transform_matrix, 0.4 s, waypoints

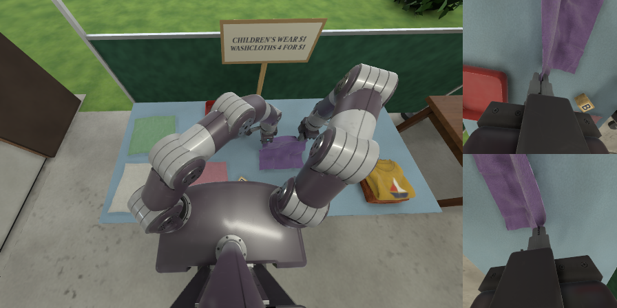R 409 -376 131, 3 -1 -100, 100 0 3, 2. L 403 -182 130, 7 -7 -99, -100 0 -7, 6. Base. Camera 2 -3 841, 42 -1 -91, -3 -100 0
right matrix: -0.002 1.000 0.030 0.409 1.000 0.002 -0.010 -0.376 -0.010 0.030 -0.999 0.131; gripper: 0.002
left matrix: -0.008 -0.997 0.074 0.403 -0.997 0.002 -0.072 -0.182 0.072 -0.075 -0.995 0.130; gripper: 0.006
base: 0.000 0.000 0.000

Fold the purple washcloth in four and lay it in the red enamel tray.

right matrix: -0.001 0.998 0.069 0.451 1.000 0.003 -0.026 -0.376 -0.027 0.069 -0.997 0.090; gripper: 0.000
left matrix: -0.013 -0.991 0.130 0.445 -0.993 -0.002 -0.117 -0.180 0.116 -0.131 -0.985 0.088; gripper: 0.000
